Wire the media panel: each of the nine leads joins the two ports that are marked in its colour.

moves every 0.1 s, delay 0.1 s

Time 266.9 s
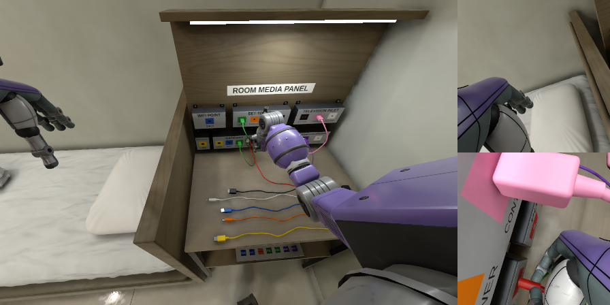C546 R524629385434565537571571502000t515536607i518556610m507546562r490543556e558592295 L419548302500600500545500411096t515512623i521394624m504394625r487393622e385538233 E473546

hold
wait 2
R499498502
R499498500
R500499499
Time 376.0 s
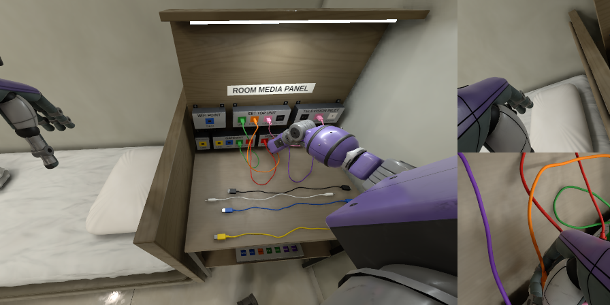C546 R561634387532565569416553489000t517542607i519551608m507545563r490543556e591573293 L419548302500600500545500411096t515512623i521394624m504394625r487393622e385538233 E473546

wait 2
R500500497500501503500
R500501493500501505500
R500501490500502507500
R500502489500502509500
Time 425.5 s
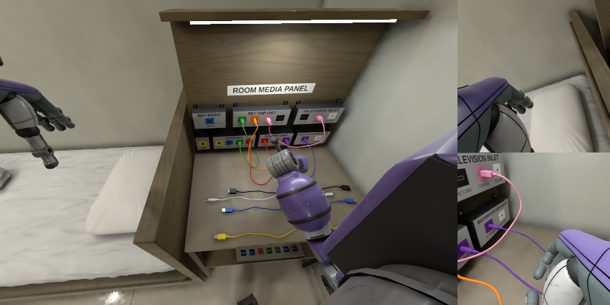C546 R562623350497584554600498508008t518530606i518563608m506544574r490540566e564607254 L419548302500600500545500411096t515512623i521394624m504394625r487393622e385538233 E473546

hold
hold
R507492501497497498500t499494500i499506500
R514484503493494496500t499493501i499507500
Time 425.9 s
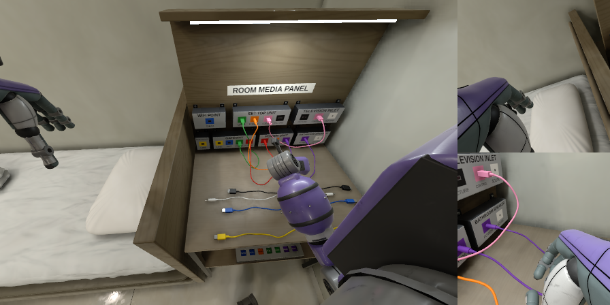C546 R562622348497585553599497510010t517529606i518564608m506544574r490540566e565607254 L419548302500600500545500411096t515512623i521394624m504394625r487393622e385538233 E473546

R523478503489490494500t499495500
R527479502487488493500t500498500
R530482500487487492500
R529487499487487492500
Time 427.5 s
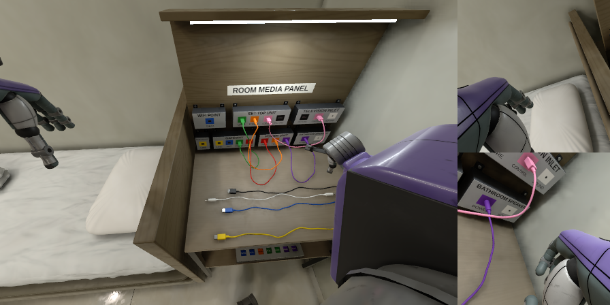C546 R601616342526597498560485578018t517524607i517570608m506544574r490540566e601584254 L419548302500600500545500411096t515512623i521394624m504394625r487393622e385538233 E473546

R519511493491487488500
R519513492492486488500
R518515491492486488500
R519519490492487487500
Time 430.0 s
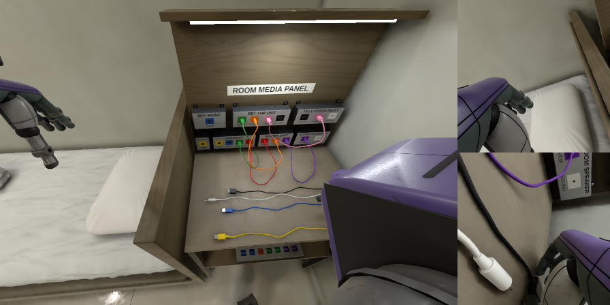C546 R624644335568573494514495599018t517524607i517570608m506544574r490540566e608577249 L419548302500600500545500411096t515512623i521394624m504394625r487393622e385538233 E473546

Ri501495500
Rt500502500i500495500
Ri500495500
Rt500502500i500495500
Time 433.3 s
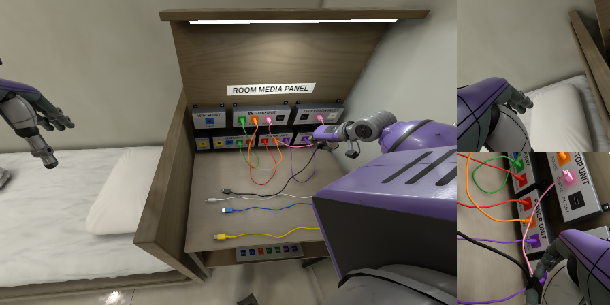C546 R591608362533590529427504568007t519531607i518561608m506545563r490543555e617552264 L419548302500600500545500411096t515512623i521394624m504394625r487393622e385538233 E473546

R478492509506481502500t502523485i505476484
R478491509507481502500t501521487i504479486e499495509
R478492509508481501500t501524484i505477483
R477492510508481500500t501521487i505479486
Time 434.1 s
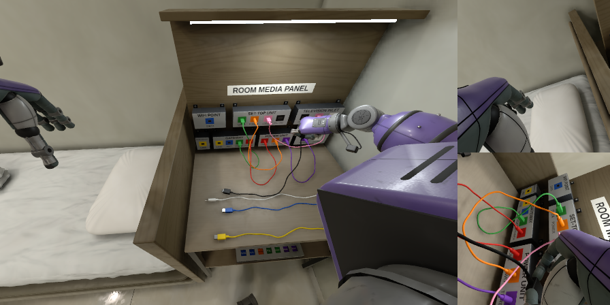C546 R573601371509582556403493525007t519531607i518561609m506545563r490544555e615551271 L419548302500600500545500411096t515512623i521394624m504394625r487393622e385538233 E473546

R474491516507482498500
R476491517507485498500
R480493516506487499500t501519488i504480487m500501499r500500499
R485494516504491499500t500515491i502484490e490495520
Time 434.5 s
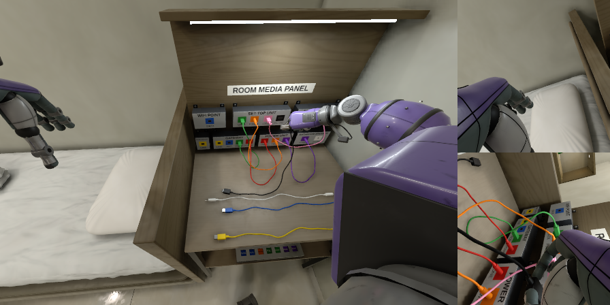C546 R562597378495576565400495499007t519531607i519561609m506545563r490544555e612548281 L419548302500600500545500411096t515512623i521394624m504394625r487393622e385538233 E473546

R489496516t500513492i503485491m500500499e490502516
R494498511e493505510
hold
hold
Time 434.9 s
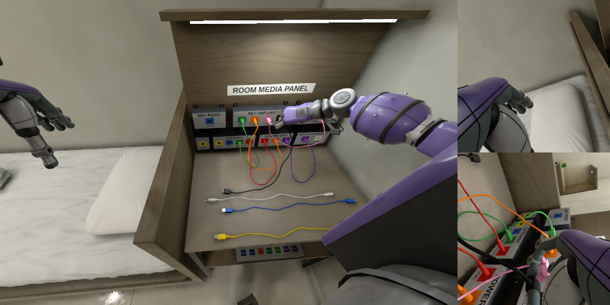C546 R557596384491574567400496491006t516531607i528560608m506545562r490544555e608548287 L419548302500600500545500411096t515512623i521394624m504394625r487393622e385538233 E473546

Rt505513492m500500501r500500501
hold
Rt506513492i492486491
R499500500
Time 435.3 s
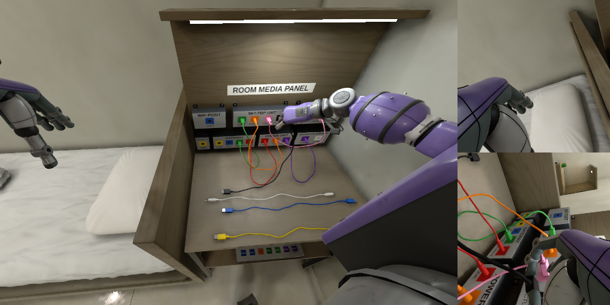C546 R557595384491573567400496491005t515532607i529559608m506545562r490544555e608548287 L419548302500600500545500411096t515512623i521394624m504394625r487393622e385538233 E473546

hold
hold
Rt502513492i503485492
hold
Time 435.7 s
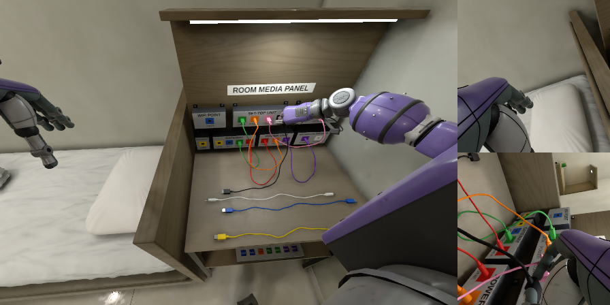C546 R557595384491573567400496491007t520531607i518561609m506545562r490544555e608548288 L419548302500600500545500411096t515512623i521394624m504394625r487393622e385538233 E473546

hold
Ri496484489
hold
hold
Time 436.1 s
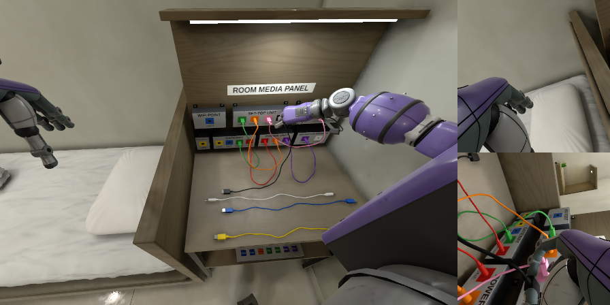C546 R557595384491573567400496491007t520531607i526561609m506545562r490544555e608548288 L419548302500600500545500411096t515512623i521394624m504394625r487393622e385538233 E473546

hold
hold
hold
R500499503496504500500
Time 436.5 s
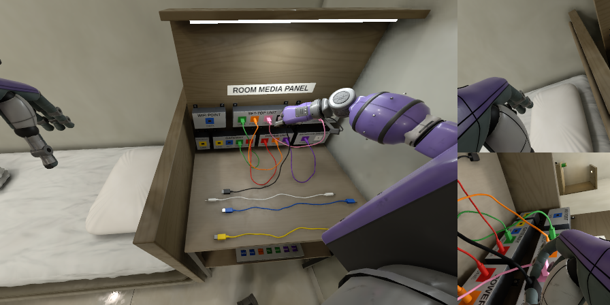C546 R557595384491573567400496491007t520531607i522561609m506545562r490544555e608548288 L419548302500600500545500411096t515512623i521394624m504394625r487393622e385538233 E473546

R499498505492508501500
R498498507494507501500
R498500505497503500500
R499500503
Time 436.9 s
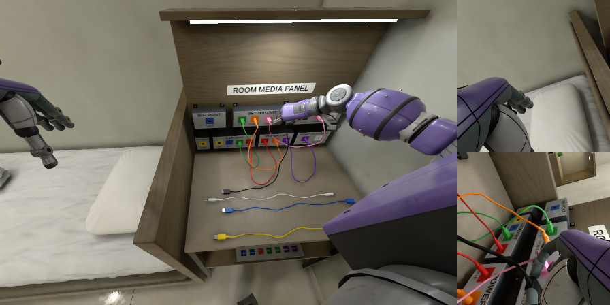C546 R556595385495578562400495499007t520531607i522561609m506545562r490544555e607548289 L419548302500600500545500411096t515512623i521394624m504394625r487393622e385538233 E473546

hold
hold
Rt504514493
hold
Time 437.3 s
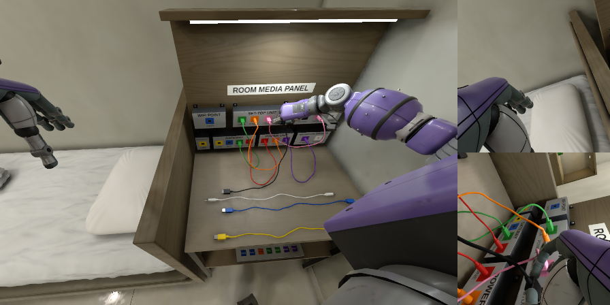C546 R556595386496579562400495500007t520531607i522561609m506545562r490544555e606549290 L419548302500600500545500411096t515512623i521394624m504394625r487393622e385538233 E473546

hold
hold
hold
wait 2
R501500502499496501500
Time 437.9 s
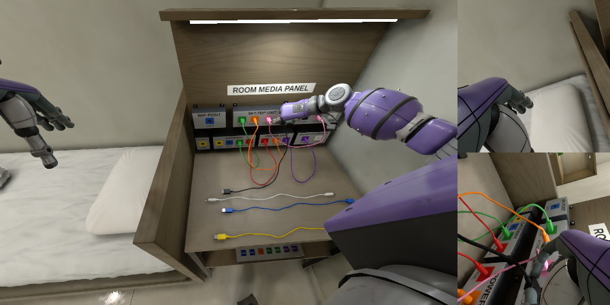C546 R556595386496579562400495499007t521531607i522561609m506545562r490544555e606549290 L419548302500600500545500411096t515512623i521394624m504394625r487393622e385538233 E473546

R501499503499493502500
R500499504499494502500
R500500503
R500500503
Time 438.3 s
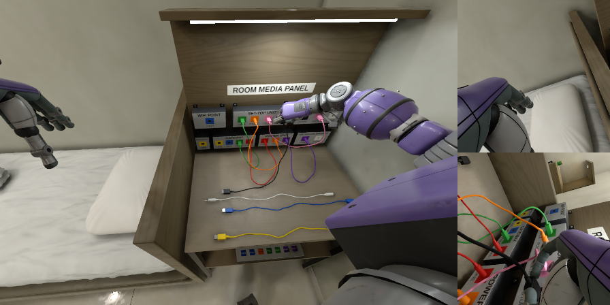C546 R556595387489579560401493492007t521531607i522561609m506545562r490544555e603553292 L419548302500600500545500411096t515512623i521394624m504394625r487393622e385538233 E473546

R500500504
hold
Rt502515492i499483489
Rt502518490i500481487
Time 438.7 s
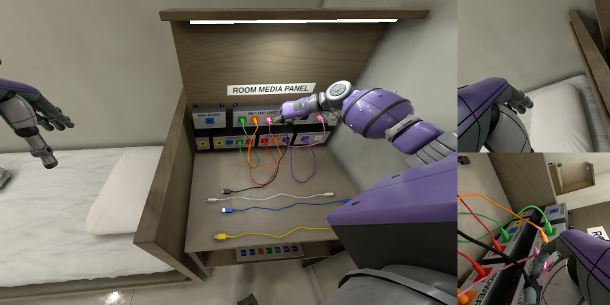C546 R556595388490579560401493492007t522531607i522561609m506545562r490544555e603554293 L419548302500600500545500411096t515512623i521394624m504394625r487393622e385538233 E473546

Rt502521488i501478485
Rt502524486i504477484
Rt501526484i506476483
Rt501529481i507474480
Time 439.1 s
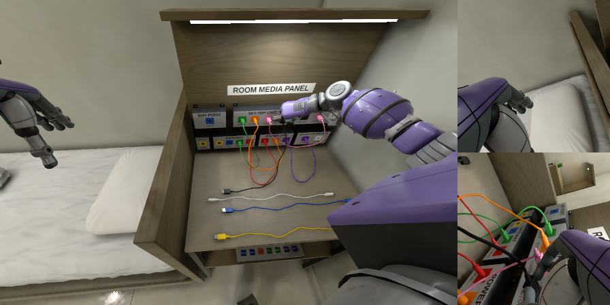C546 R556595388490579560401493492007t523531607i518561608m506545562r490544555e603554293 L419548302500600500545500411096t515512623i521394624m504394625r487393622e386538233 E473546

hold
hold
Rt500528481
hold
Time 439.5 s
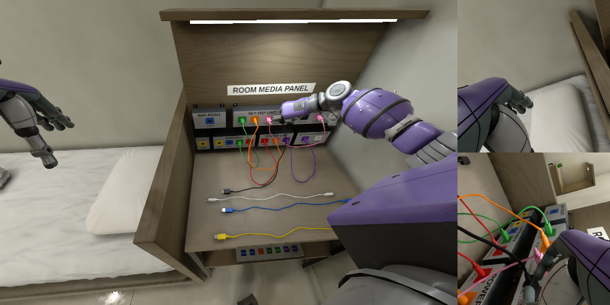C546 R556595388489579560401493492007t524532607i518561608m506545562r490544555e603554293 L419548302500600500545500411096t515512623i521394624m504394625r487393622e385538233 E473546

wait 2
R501500501500501496500
R500500501501501491500
R500500501501500490500
R500500501501500491500t499527481i507473479
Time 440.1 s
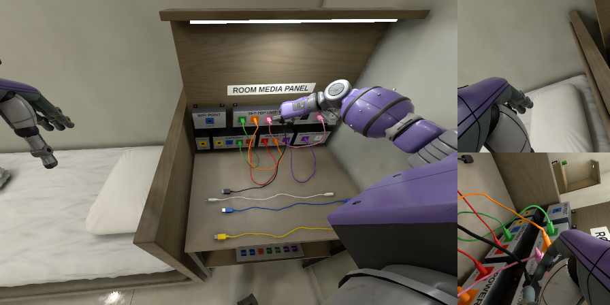C546 R556595388494579560400498493007t524532607i518561608m506545562r490544555e603552293 L419548302500600500545500411096t515512623i521394624m504394625r487393622e385538233 E473546

R501501502
hold
R501500503500500499500
hold
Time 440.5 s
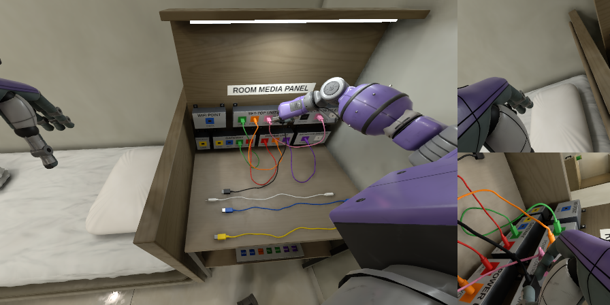C546 R556595388500579561400506492006t524532607i518561608m506545562r490544555e603551294 L419548302500600500545500411096t515512623i521394624m504394625r487393622e386538233 E473546

hold
Rt498527481i507472478
hold
hold
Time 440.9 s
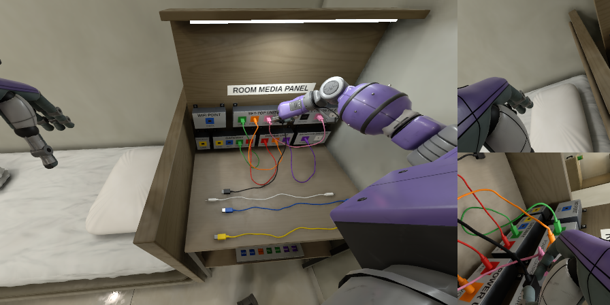C546 R556595388501579561401507492006t524532607i518561608m506545562r490544555e602551294 L419548302500600500545500411096t515512623i521394624m504394625r487393622e386538233 E473546

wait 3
R502500502
Rt497527481i507472477
R503500502
R503501503
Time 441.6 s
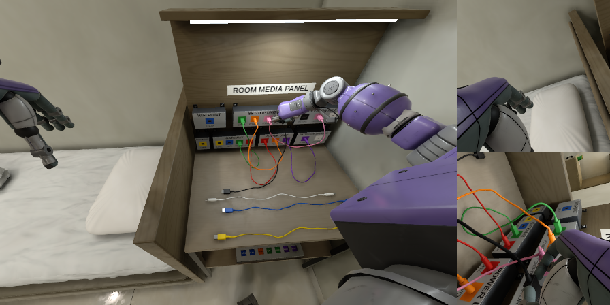C546 R556595388501579561401507492006t523532607i518562608m506545562r490544555e602552294 L419548302500600500545500411096t515512623i521394624m504394625r487393622e386538233 E473546

hold
R502501504
hold
hold
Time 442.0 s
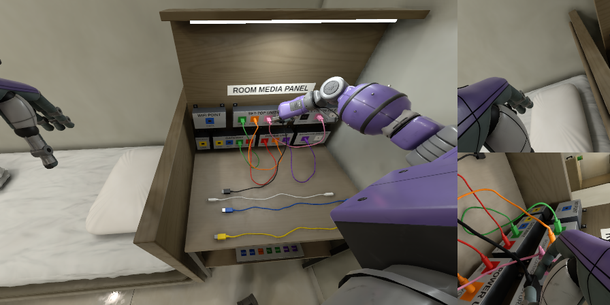C546 R556595388500579561401507492006t522533607i518562608m506545562r490544555e602552295 L419548302500600500545500411096t515512623i521394624m504394625r487393622e385538233 E473546

R502500504500501503500
R502500505500501504500
R503500505500501499500
R504500505501500492500
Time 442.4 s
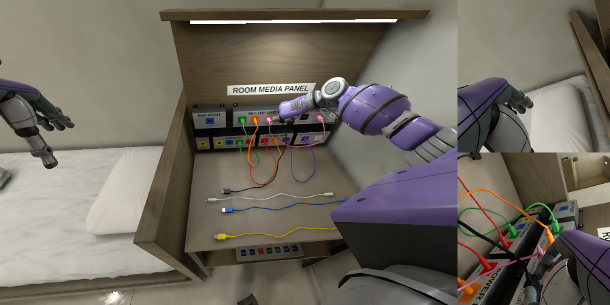C546 R556595389498580561400504492006t522533607i518562608m506545562r490544555e602552295 L419548302500600500545500411096t515512623i521394624m504394625r487393622e385538233 E473546

R502500505501500492500t497526482
R501501505501501497500
R503501505500501505500
R505501505500501509500
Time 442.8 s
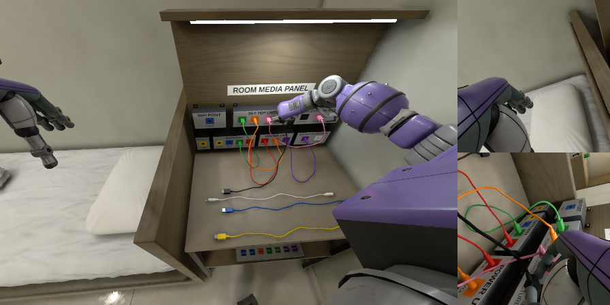C546 R556595389504579561401511492006t521533607i518563608m506545562r490544555e602552296 L419548302500600500545500411096t515512623i521394624m504394625r487393622e385538233 E473546

R504501505500501505500
R502501505501501498500
hold
R501500504
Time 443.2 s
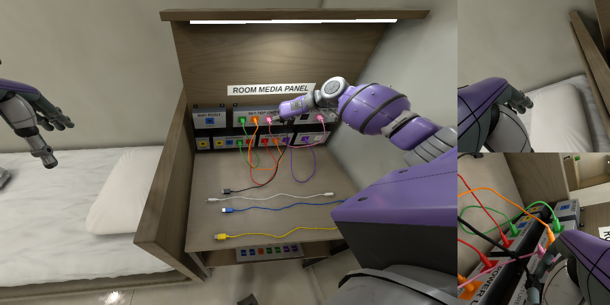C546 R557595389500579561400506492006t518533607i518563608m506545562r490544555e602552295 L419548302500600500545500411096t515512623i521394624m504394625r487393622e385538233 E473546

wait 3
R502501504
R502501505
R502502506
R502502507500500499500
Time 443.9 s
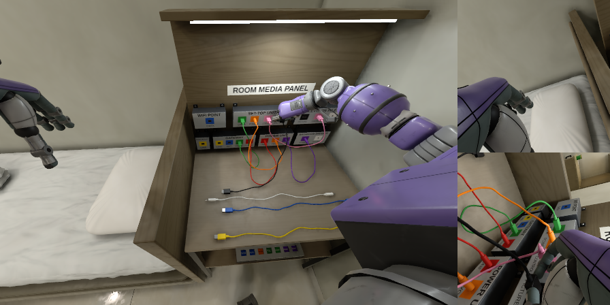C546 R557595389500579561400506492006t518533607i518563608m506545562r490544555e602552295 L419548302500600500545500411096t515512623i521394624m504394625r487393622e386538233 E473546

hold
hold
R503502506500501500500
hold
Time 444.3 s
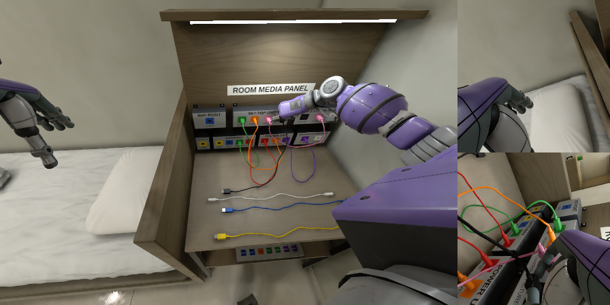C546 R557595390500579561401507492006t518533606i518564608m506545562r490544555e601553296 L419548302500600500545500411096t515512623i521394624m504394625r487393622e385538233 E473546

hold
R502502506503501500500
R502502506506501500500
R503502505508501500500e506496494
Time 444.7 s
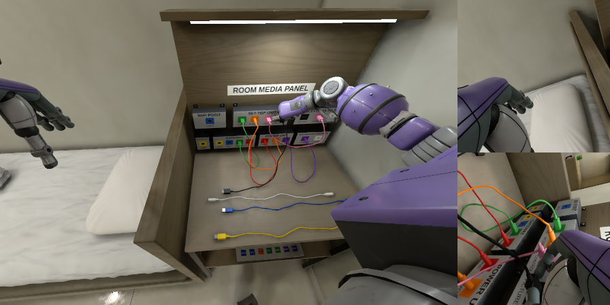C546 R557595390500578563401507492006t518533606i518564607m506545562r490544555e601553295 L419548302500600500545500411096t515512623i521394624m504394625r487393622e386538233 E473546

R503502505507500500500e505495495
R503501506505500500500
hold
R503501507501501500500
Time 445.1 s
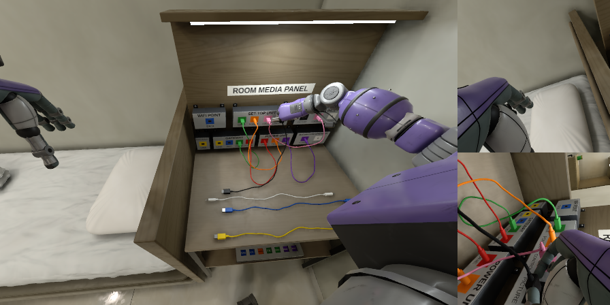C546 R557595391500573569400507492006t518533606i518564607m506545562r490544555e604551293 L419548302500600500545500411096t515512623i521394624m504394625r487393622e385539233 E473546

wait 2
R502501504
R502500502
R501500500
R501500498
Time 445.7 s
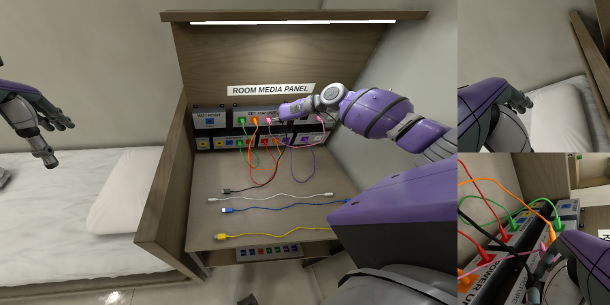C546 R557595390500573569400507493006t518533606i518564607m506545562r490544555e604551293 L419548302500600500545500411096t515512623i521394624m504394625r487393622e385538233 E473546

hold
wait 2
Rt500514493i504482491
R500500500t501500500i500499500
Rt500499500i500501500
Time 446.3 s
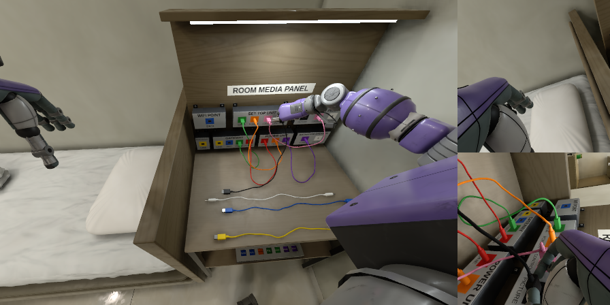C546 R557595390500572569400506493006t517533607i518563608m506545562r490544555e605550292 L419548302500600500545500411096t515512623i521394624m504394625r487393622e385538232 E473546

Rt500499500i500502500
Rt500498500i500503500
hold
hold
Rt500498500i500499500m500499503r500499503
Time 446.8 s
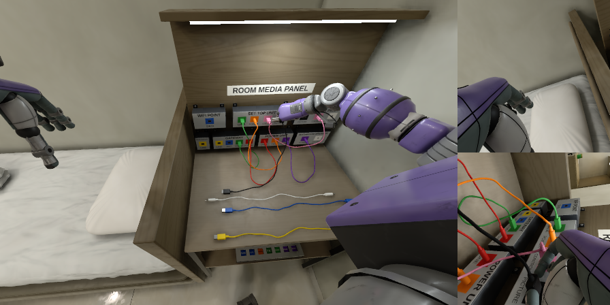C546 R557595390500572569400507493011t518530607i518567608m506545562r490544555e605550292 L419548302500600500545500411096t515512623i521394624m504394625r487393622e385538233 E473546

Rm500498507r500499505
Rm500498507r500499505
R500499500t499497500i499502500m500499507r500499505
R500491495t499495500i499504500m500500505r500499504
R498483489r500498504
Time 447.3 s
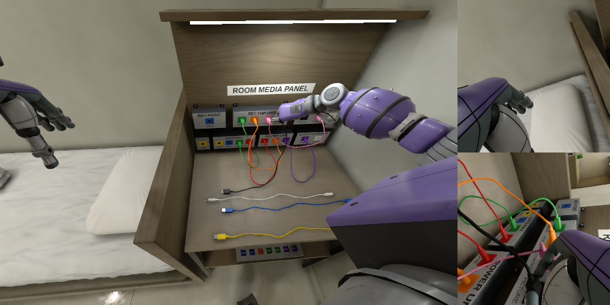C546 R557595390500572569400507493013t517527607i517567608m506543571r490542562e605549292 L419548302500600500545500411096t515512623i521394624m504394625r487393622e385538233 E473546

R491478480497503503500m500501502r500498503
R480478474494507507500r500499502
R466480475491510510500
R456485480490511511500
